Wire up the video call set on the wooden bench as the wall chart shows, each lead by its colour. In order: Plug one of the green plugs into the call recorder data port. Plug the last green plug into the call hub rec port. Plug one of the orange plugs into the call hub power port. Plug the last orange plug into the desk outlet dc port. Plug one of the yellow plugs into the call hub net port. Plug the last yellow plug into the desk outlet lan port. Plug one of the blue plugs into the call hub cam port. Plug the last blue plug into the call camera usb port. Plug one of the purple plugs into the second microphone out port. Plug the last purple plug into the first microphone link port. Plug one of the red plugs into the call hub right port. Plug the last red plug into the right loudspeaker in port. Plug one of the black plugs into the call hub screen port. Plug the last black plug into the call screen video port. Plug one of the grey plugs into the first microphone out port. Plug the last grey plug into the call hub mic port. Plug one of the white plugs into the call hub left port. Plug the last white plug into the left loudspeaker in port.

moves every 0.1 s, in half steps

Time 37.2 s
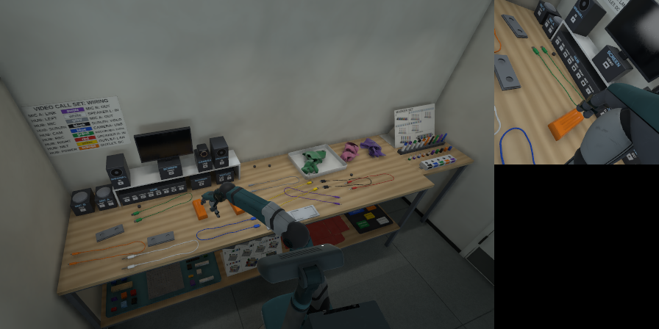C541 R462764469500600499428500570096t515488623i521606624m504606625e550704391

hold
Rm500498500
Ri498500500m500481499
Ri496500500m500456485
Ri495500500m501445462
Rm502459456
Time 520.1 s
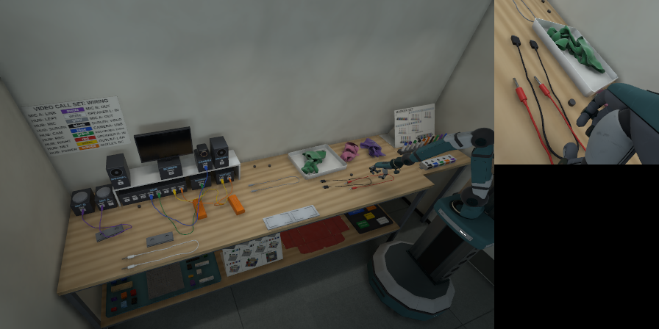C541 R720796570491600495437498577016t517525607i517569608m506544574e788676512

R424530548482548539500
R422530548480546540500
R424534548480546541500
R430540545480542540500
R452544530486528528500
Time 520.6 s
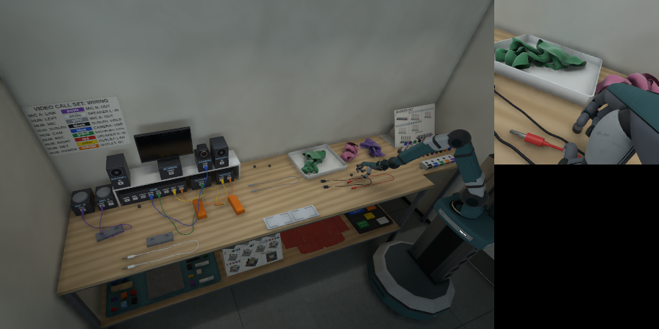C541 R699805582455589488472500596016t517525607i517569608m506544574e773687525

R476542514494514515500
R495526505
hold
R500500502500500500500
hold
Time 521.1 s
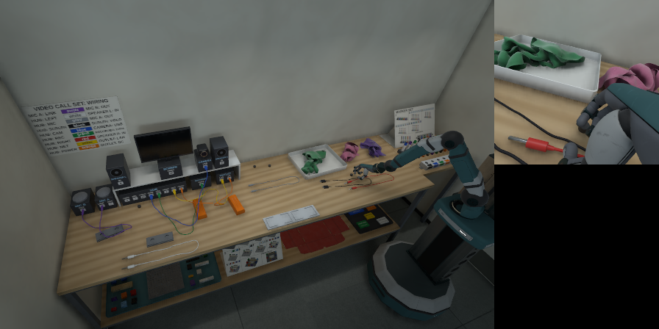C541 R697809583452587488476500597016t517525607i517569608m506544574e769692529

R500500500
hold
hold
R500500498
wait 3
R478508489499498504500t500502499i500498499
R456518478499498506500t500507497i501493497m500500498
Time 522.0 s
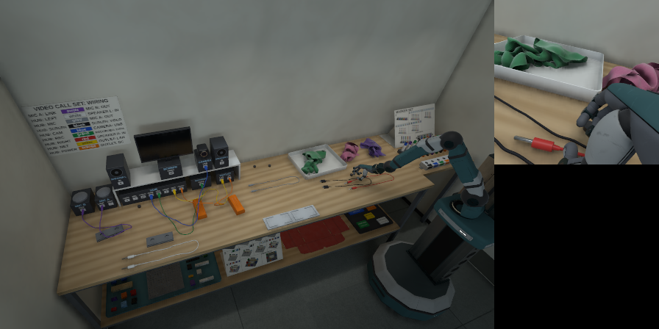C541 R694810581450586487475500597015t517526606i517568608m506544574e768693529

R447526474497496509500t500503499i500497499m499500500
R447528474497496509500t501507498i501494498m500500498
R463528481t500499501i500500501m500500501
R480528489501498504500t500503499i501495499m500500498
R493526497500500502500t500497502i500503502m500500502
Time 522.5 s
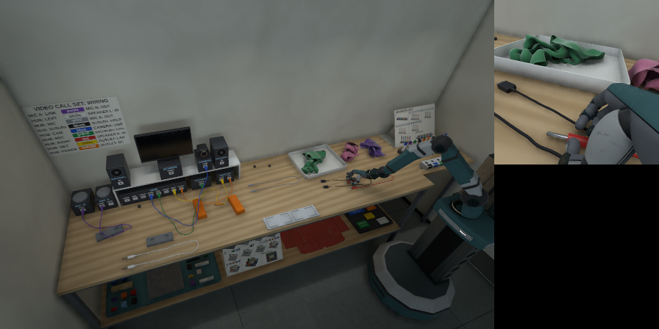C541 R685818577446583485473500596006t517531605i518562606m506544572e760700530

R502522500i499503501
R511516504500502500500m500500502
R519508507500504500500
hold
R504502501
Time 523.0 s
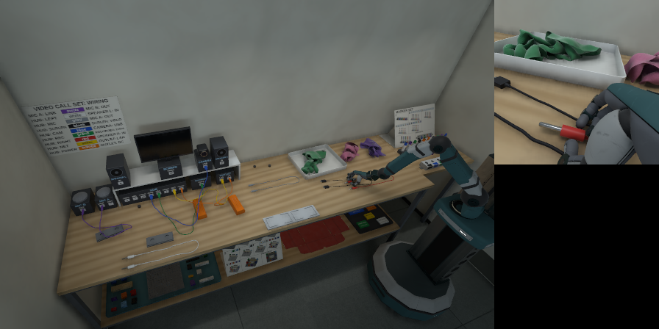C541 R687820578446583486474500597011t518529607i517565607m506543574e759701532

hold
Rt499499500m500500501
hold
Rt499505500i500495501
R500502500
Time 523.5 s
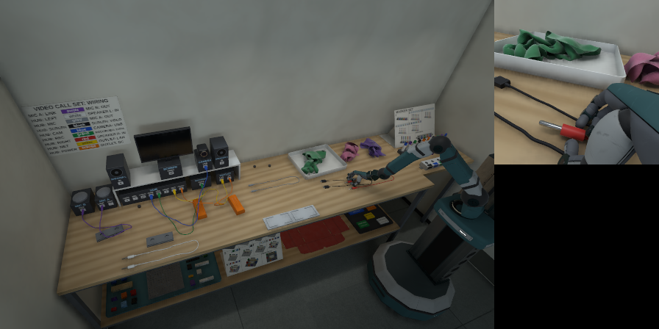C541 R687820578446583486474500597008t518530607i518564608m506543575e759701532

R500504500i501495500
Ri501494500
Ri501494500
Rt500502500i500499500
Rt500502498i500496497m500500499
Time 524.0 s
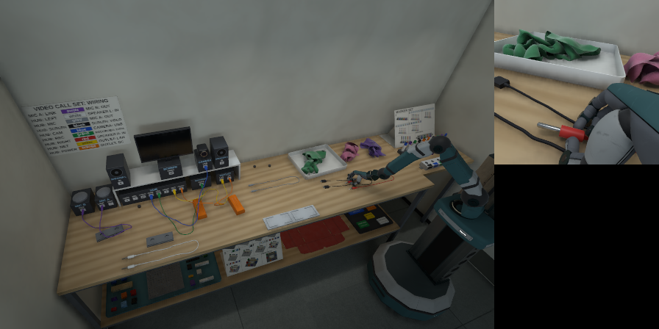C541 R687820578446583486474500597003t518533607i518559609m506543575e759702532

R500504498t500506497i501493496m500500497
Rt501508496i502490495
Rm500500497
Rt500508496m500500497
R500498500m500500497
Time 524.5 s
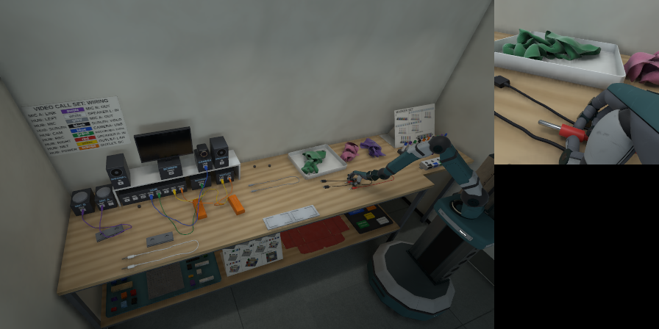C541 R687820578446583486474500597002t519534606i519557607m506543570e759702532

R500482500m500500497
R500462498t500507497i501492497m500500497
R498452498t500504498i500495498m500500497
R498456500m500500497
R500474500m500500497
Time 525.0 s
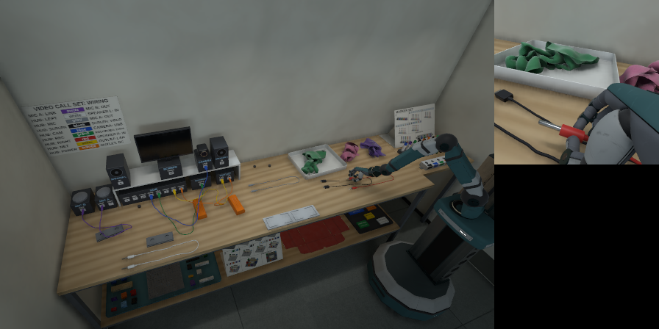C541 R687812578446583486474500597002t518534606i518557608m506543566e763696529

Rm500501498
hold
hold
hold
R510468498497500494500
R520436499494500489500
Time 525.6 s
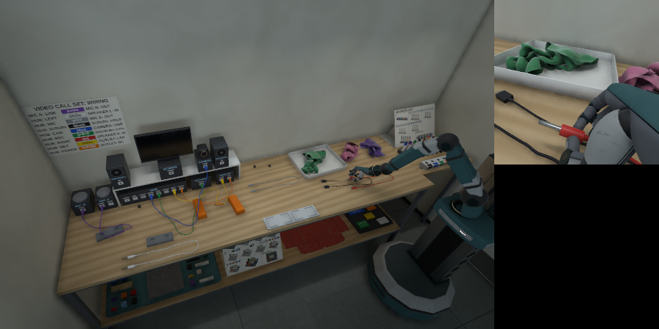C541 R688809578447584485474501597002t518534606i518558608m506544564e765694527

R530410499494500485500t500504498
R532402499491498483500t500505498i501494497
R532398499491498481500t500506497i501493496m500501499
R534396499491498481500t500507497i501492496
R538396498489498481500
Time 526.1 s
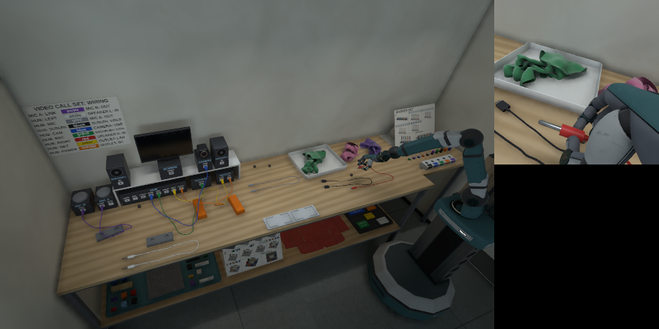C541 R696786577458589479475511596002t518534606i518557608m506545563e781680516

R540400498489498481500t501508496i502491495
R545402501489498479500
R551404502489498479500
R559410503487500480500
R567414504487502480500
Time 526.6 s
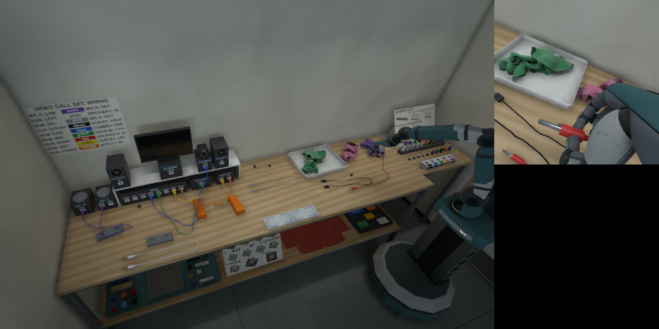C541 R708761577474592471477524594002t518534606i519557608m506545563e793674508

R574422507485502480500
R580428508485502480500
R584436507485502480500
R590442509483504480500
R595446510481506481500
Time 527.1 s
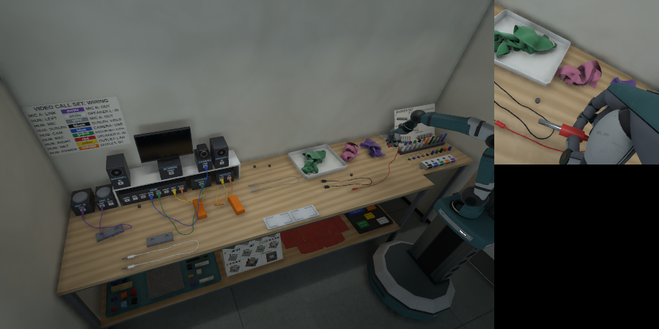C541 R732740577490590458486540590002t518534606i519557608m506545563e800672505

R593450512481506483500
R582456510484506486500
R566464508486504490500
R539478506491502493500
hold
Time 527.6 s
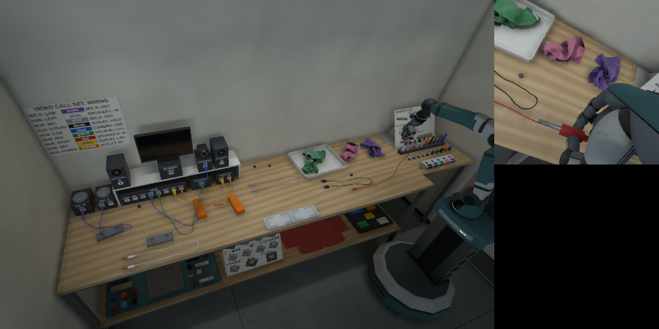C541 R750729579497585448495552585002t518534606i519557608m506545563e802672505

R502500502i501492496
Rt500504498i501495498
hold
Ri501496498
Rt500503498m500500501 B500500501
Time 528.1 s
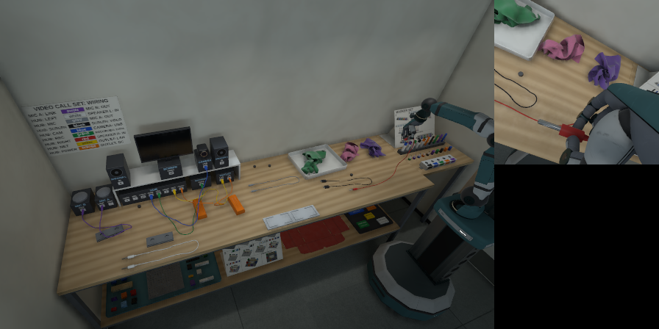C541 R751729579497585447495553585003t518534606i519557609m506545563e802672506

Ri500495497 B500500508
B500500516
B500500516
hold
B503500502
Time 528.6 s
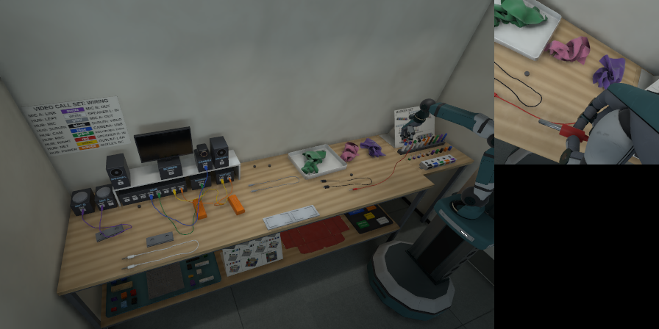C541 R748729576499585447492553585003t518534606i518558608m506545564e802672505

B507500500
B511500500
B514500499
B518500499
B522500500
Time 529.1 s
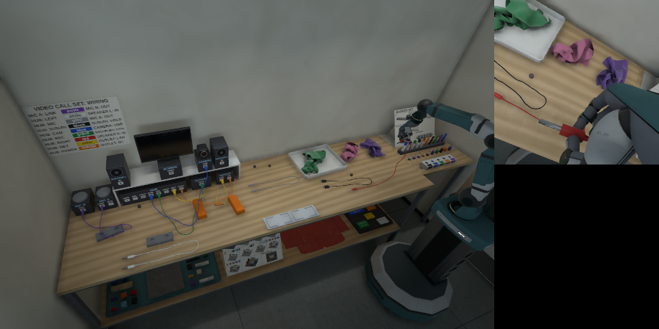C541 R742729574499585447492553584003t518534606i518558608m506545564e796672503

B527500500
B530500500
B534500500
B537500500
B541500500
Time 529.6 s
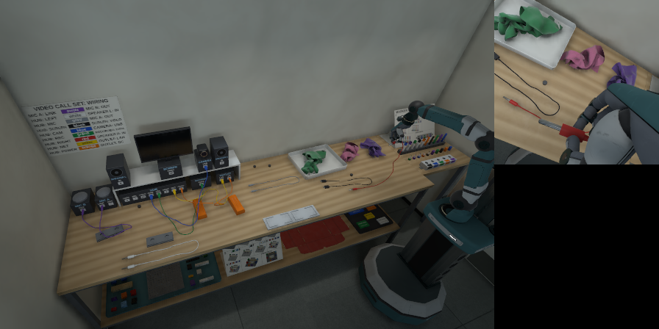C541 R728729570499585447492553584003t518534606i518558608m506545564e780672497

B544500500
B548500500
B550500500
B553500500
B556500500
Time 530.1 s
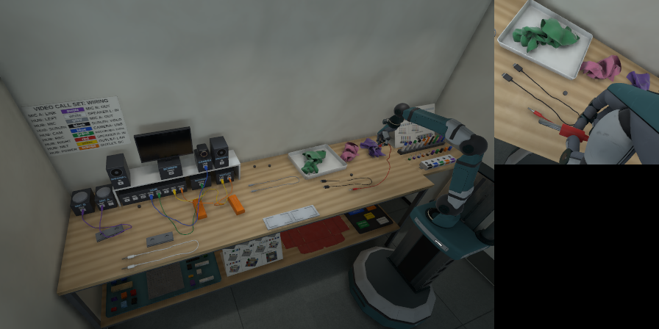C541 R702729561499585447492553584003t518534606i518558608m506545564e756672489

B559500500
B562500500
B564500500
B566500500
B568500500
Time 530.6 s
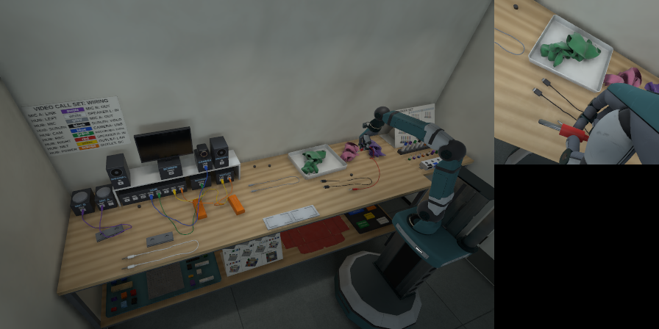C541 R671729550499585447492553585003t518534606i518558608m506545564e725672478

B571500500
B572500500
B574500500
B574500500
B575500500
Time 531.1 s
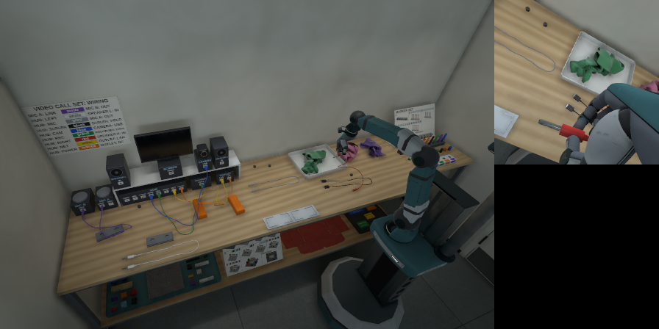C541 R634729537499585447492553585003t518534606i518558608m506545564e688672465

B577500500
B577500500
B577500500
B578500500
B579500500
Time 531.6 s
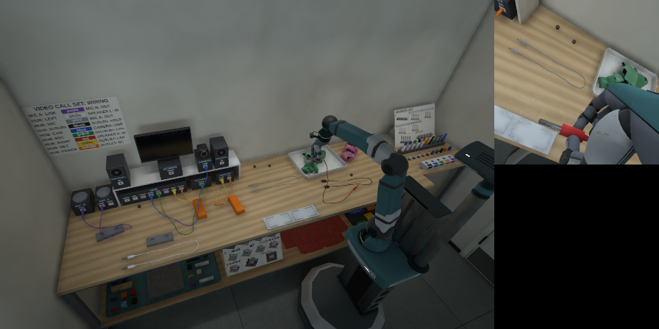C541 R596729524499585447492553584003t518534606i518558608m506545564e650672452

B578500500
B577500500
B577500500
B576500500
B575500500
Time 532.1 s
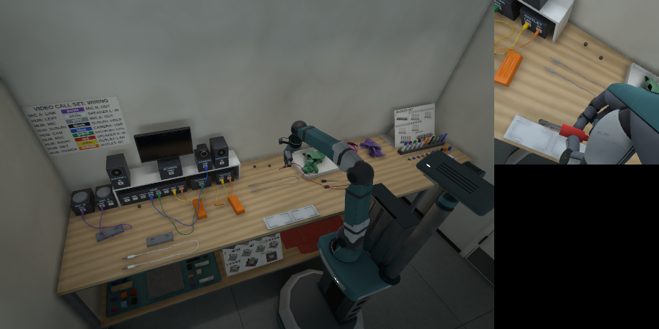C541 R556729510499585447492553585003t518534606i518558608m506545564e611672439

B574500500
B573500500
B572500500
B570500500
B567500500
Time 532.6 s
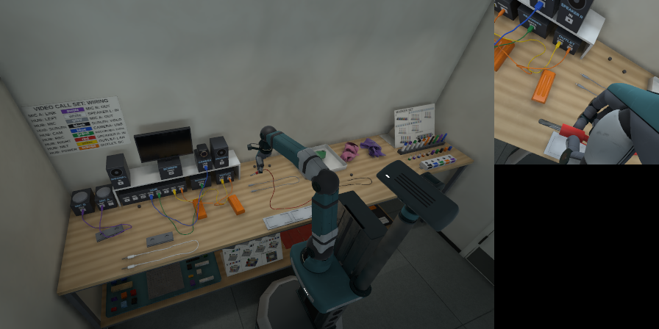C541 R520729497499585447492553585003t518534606i518558608m506545564e574672426

B565500500
B563500500
B561500500
B558500500
B555500500
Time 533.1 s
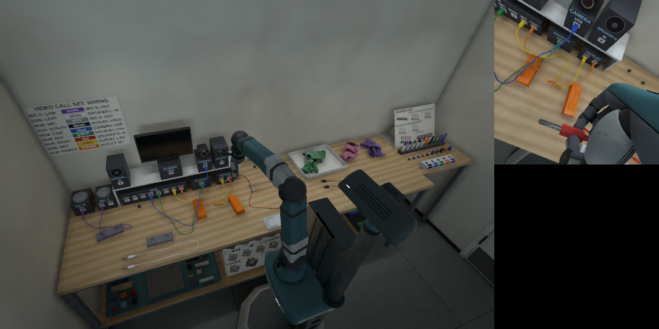C541 R491730488499585447492553585003t518534606i518558608m506545564e543672415

B553500500
B550500500
B546500500
B542500500
B540500500
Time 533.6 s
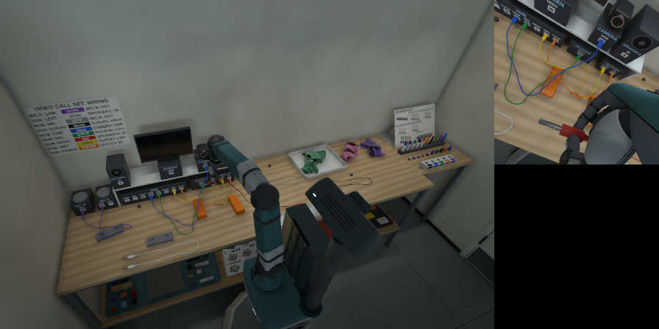C541 R464729478499585447492553584003t518534606i518558608m506545564e518672407

B536500500
B532500500
B529500500
B525500500
B521500500
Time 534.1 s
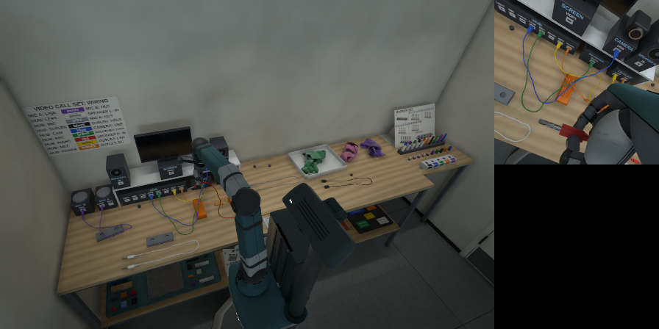C541 R448729473499585447492553585003t518534606i518558608m506545564e502672401

B517500500
B514500500
B510500500
B505500500
hold
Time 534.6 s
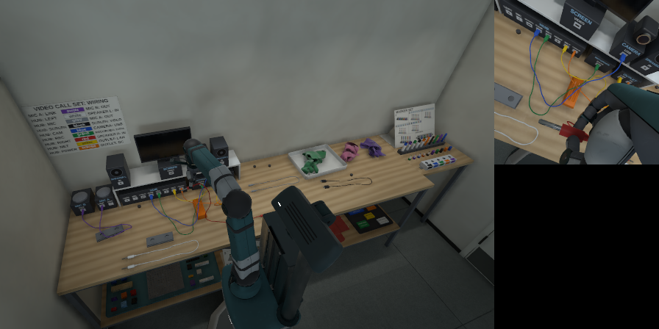C541 R442730470499585447492553585003t518534606i518558608m506545564e496672399

hold
hold
hold
hold
hold
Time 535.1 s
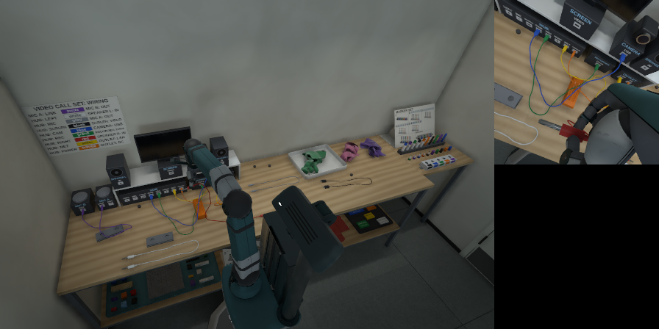C541 R442729471499585447492553584003t518534606i518558608m506545564e496672399

hold
hold
hold
hold
R491514507503516504500
R482528515505530507500
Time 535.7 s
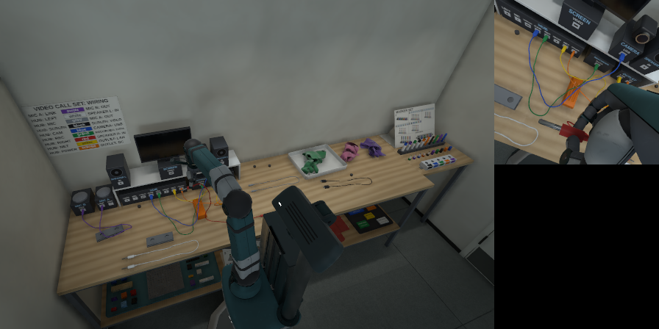C541 R442730471496585448495552585003t518534606i518558608m506545564e496672399

R477540522505540509500
R472548527506546511500t499504499i501494497
R464554532506548513500t499505498i501493496m500500499
R461560536506548515500t500506498i502492496
R459558537504544516500t501507497i502491495
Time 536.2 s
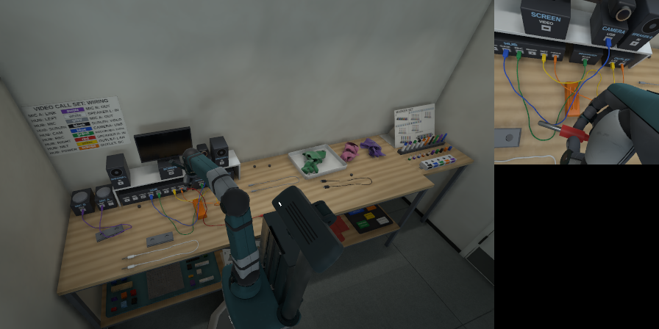C541 R432743479468585459524550583003t517534606i518557608m506545563e494673402

R459556535504542516500t501508496
R457554537502542516500i501491495
R458552541503544518500
R454546543503544520500
R450538544501544522500
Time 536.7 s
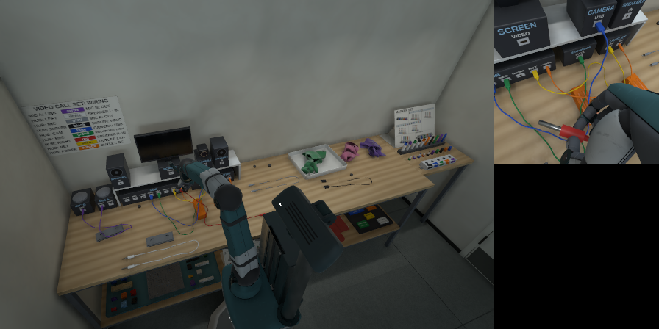C541 R419757490443579478547554570002t518534606i518557608m506545563e488676410

R450526544501546522500
R452518544499544522500
R454514541499542522500
R455520539499538522500
R455542539497538523500
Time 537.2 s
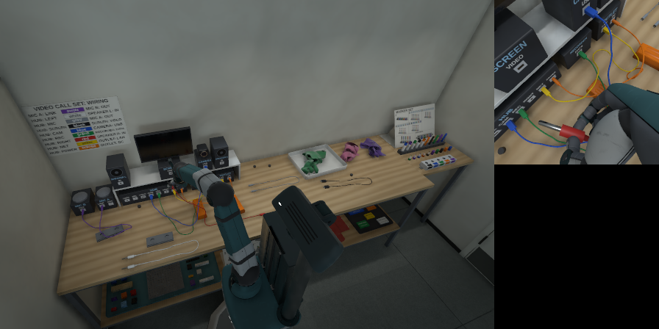C541 R406763502425566504559565548002t518534606i518557608m506545563e480681417

R455566539497536523500
R461584534497530519500
R468592527498524514500
R477588522498516510500
R483582519499512508500
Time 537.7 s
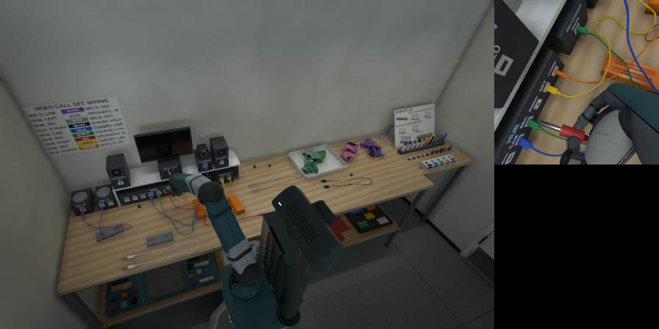C541 R396781511419555521559575532002t518534606i518557608m506545563e470691428

R483586519499512508500
R481594523499514508500
R479594532499514508500
R476586540499512508500
R481560545501508504500
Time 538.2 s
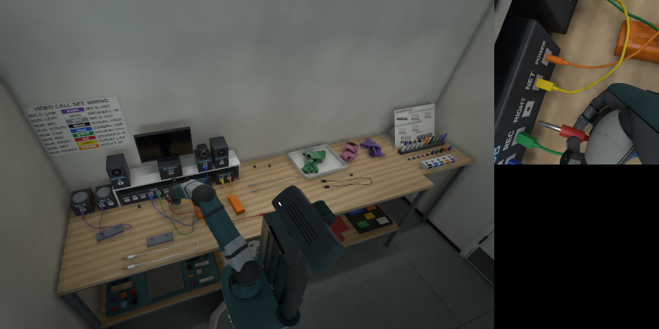C541 R389806519418548531556580523002t518534606i518557608m506545563e461707438

R487534545
R494512527500502500500
R498502510t501507497i502492496
Ri501493497
Rt500504498i501495498
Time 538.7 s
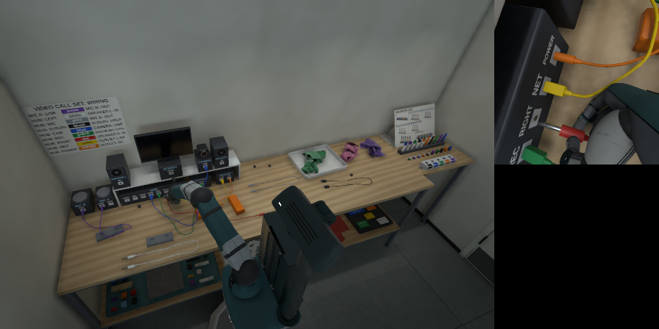C541 R387811525418548532556580522003t518534606i519557608m506545563e459713442

hold
hold
Rt500505498
R500500502498500498500i501494497
R499500504495502497500
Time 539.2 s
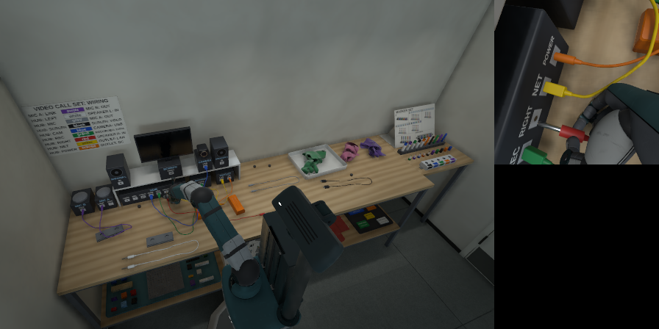C541 R388811525419548532556580522003t518533607i519557608m506545563e459714442

R499502504493502495500
R499502504493502495500
R499502506
R497500509
R497500507
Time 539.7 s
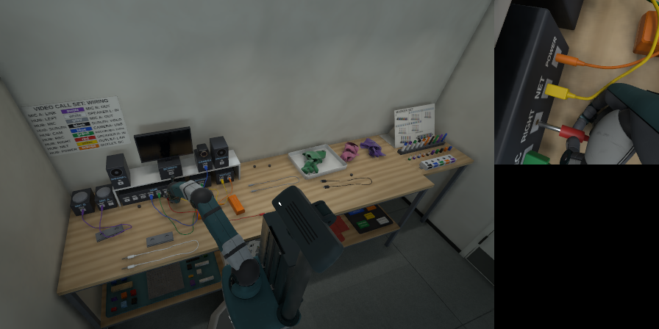C541 R387811527421552531559579517003t518533607i519557608m506545563e458716443

R495500507
R497500507t500506497i501493497
R497500507500502500500t501507497i502492496
R497498507t501508496i502491495
R495496507500500500500t502509496i502490495
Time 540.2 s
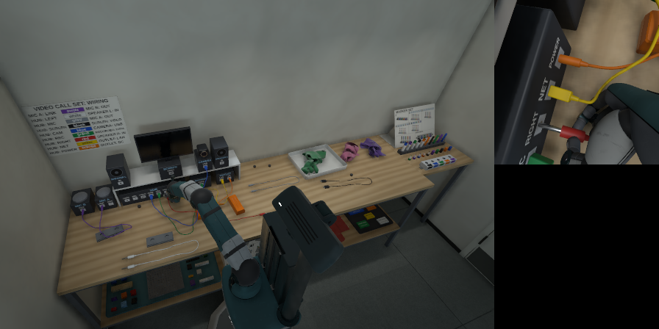C541 R387812528421552531559579516003t517534606i519557608m506545563e458717444

R495496507t502510495i501489494
Rt502511495
hold
Rt503510495
hold
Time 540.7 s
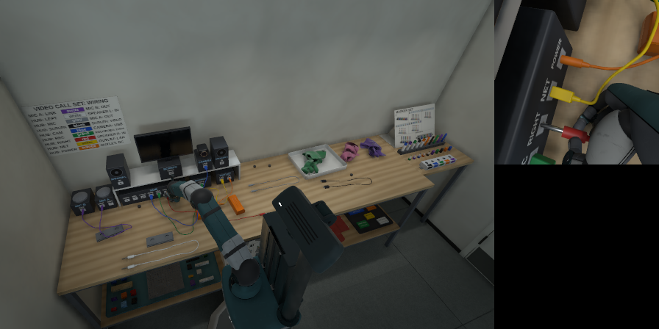C541 R387811529421552531559579516002t515534606i518557608m506545563e458718444

hold
hold
hold
hold
hold
